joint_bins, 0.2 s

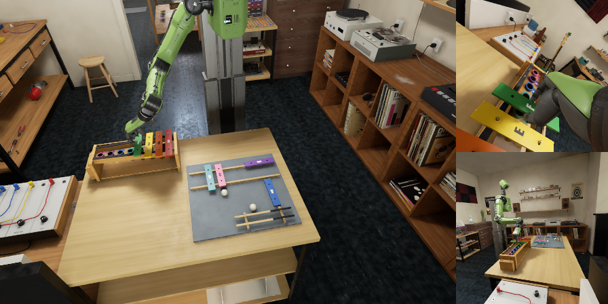R joints 10 39 78 -91 88, 419 -547 154, -4 -2 -100, -10 -99 2, 15, tips 15 27 124, 16 68 125, 6 45 63, -10 43 56. Torso joints 883. Base. Camera 1487 -360 981, -72 16 -68, 25 97 -3

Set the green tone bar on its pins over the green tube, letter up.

127 127 125 133 130 0 128 128 128 128 128 128 128 128 128 128 128 128 128 128 128 128
